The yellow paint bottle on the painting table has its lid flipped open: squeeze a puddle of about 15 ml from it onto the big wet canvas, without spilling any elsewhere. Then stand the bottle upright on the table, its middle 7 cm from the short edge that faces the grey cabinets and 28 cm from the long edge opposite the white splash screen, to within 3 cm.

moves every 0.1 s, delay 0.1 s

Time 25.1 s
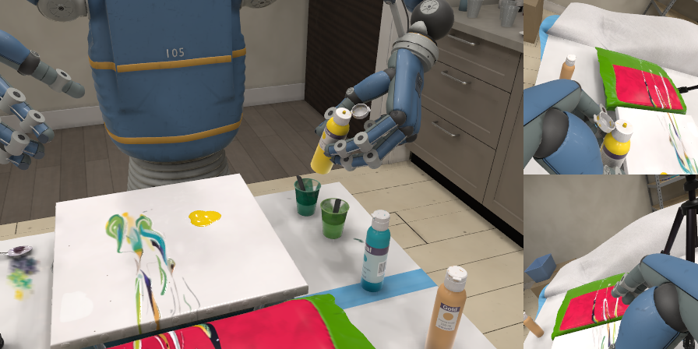C529 R421573439576564505503504400154t526483696i537667699m507668700r478668694e306488550 L540601470419559498472465589035t527457698i542398700m511395700r481432591e568499596

L545521503480507491500
L539526503480507491500
L533537503482506492500
L527547503484505494500
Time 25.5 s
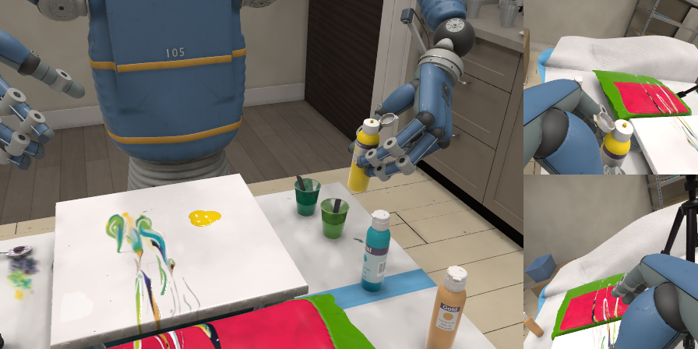C529 R421573439576565505503504400154t526483696i537667699m507668700r478668694e306488550 L556610470426567491479490597035t527457698i542398700m511395700r481432591e583512603

L518558503490503496500
L509562502
L501557501498499500500
L497549501
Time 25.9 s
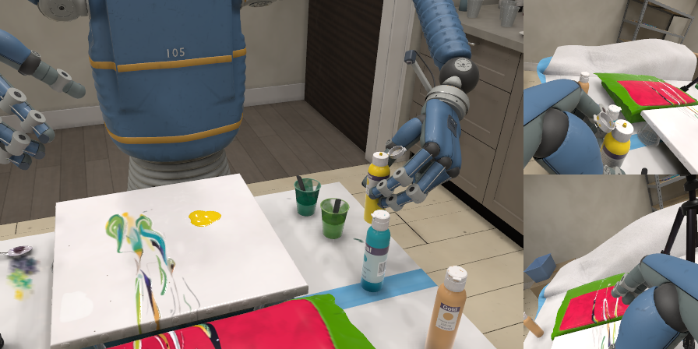C529 R421573439576565505503504400154t526483696i537667699m507668700r478668694e306488550 L563629470429570487483502599035t527457698i542398700m511395700r481432591e591530605

L497536501
L498526501
L498518501
L499513501
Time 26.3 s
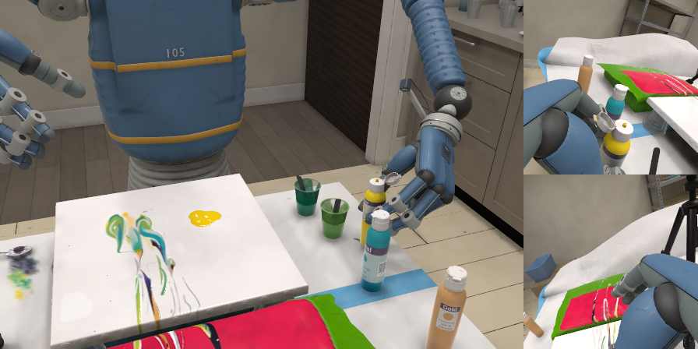C529 R421573439576565505503504400154t526483696i537667699m507668700r478668694e306488550 L562642470429569486483503598035t527457698i542398700m511395700r481432591e593542603

L498508502
L499503501
hold
hold
